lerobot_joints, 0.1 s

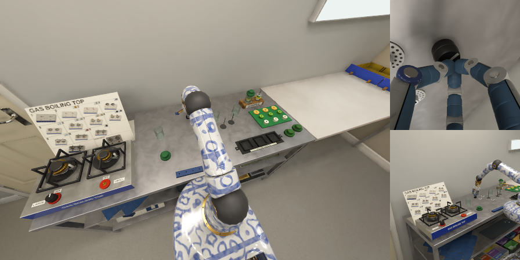R joints -3 56 -9 72 5 29 8, 734 -50 899, 39 -9 -91, 89 -21 40, 0, tips 0 -8 145, 6 3 147, -7 3 147. Torso joints 577. Base. Camera 13 127 1596, 61 -19 -77, -31 -95 0
{"j1.pos": -2.6, "j2.pos": 55.7, "j3.pos": -9.1, "j4.pos": 72.2, "j5.pos": 5.2, "j6.pos": 29.1, "j7.pos": 8.3, "grip.pos": 0, "thumb_x.pos": 0.0, "thumb_y.pos": -7.8, "thumb_z.pos": 145.2, "index_x.pos": 6.3, "index_y.pos": 3.3, "index_z.pos": 146.6, "middle_x.pos": -6.9, "middle_y.pos": 3.2, "middle_z.pos": 146.8, "t1.pos": 576.6, "forward.pos": 0.0, "left.pos": 0.0, "turn_left.pos": 0.0}

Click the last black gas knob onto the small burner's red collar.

{"j1.pos": -4.6, "j2.pos": 54.5, "j3.pos": -9.4, "j4.pos": 74.4, "j5.pos": 5.3, "j6.pos": 30.3, "j7.pos": 9.9, "grip.pos": 0, "thumb_x.pos": 0.0, "thumb_y.pos": -5.4, "thumb_z.pos": 144.5, "index_x.pos": 1.4, "index_y.pos": -0.2, "index_z.pos": 144.2, "middle_x.pos": -2.6, "middle_y.pos": 0.0, "middle_z.pos": 144.2, "t1.pos": 576.5, "forward.pos": 0.0, "left.pos": 0.1, "turn_left.pos": 0.0}
